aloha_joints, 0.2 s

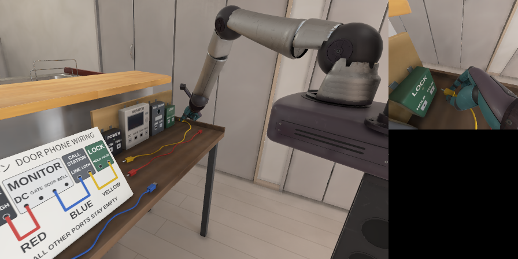R joints 8 80 -12 67 45 -16 35, 743 -216 750, 59 16 -79, 25 -97 -1, 3, tips 16 33 124, 16 59 126, 7 44 66, -10 42 59, -22 41 53. Torso joints 718. Camera -34 601 1127, 60 -71 -36, -74 -67 7
[0.141, 1.396, -0.211, 1.169, 0.783, -0.287, 0.607, 0.04, 0.016, 0.033, 0.124, 0.016, 0.059, 0.126, 0.007, 0.044, 0.066, -0.010, 0.042, 0.059, -0.022, 0.041, 0.053, 0.718]

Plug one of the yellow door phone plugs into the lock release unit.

[0.124, 1.440, -0.241, 1.088, 0.831, -0.243, 0.581, 0.00, 0.017, 0.041, 0.122, 0.017, 0.051, 0.122, 0.007, 0.045, 0.064, -0.010, 0.043, 0.057, -0.021, 0.041, 0.053, 0.718]
